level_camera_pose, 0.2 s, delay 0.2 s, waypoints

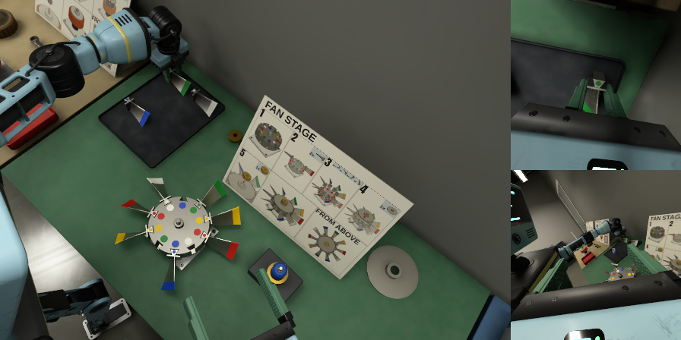R 9 562 81, -44 7 90, 86 31 40, 110. L -185 948 806, 0 100 0, 70 0 71, 31. Base. Camera 1828, 8 89 45, 100 -9 0
R502640270456507590586531540110 L454737452500600500570500571031 B500500500

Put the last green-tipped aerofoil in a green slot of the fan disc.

R502641270456507590586532540110 L454730452500600500570500571000
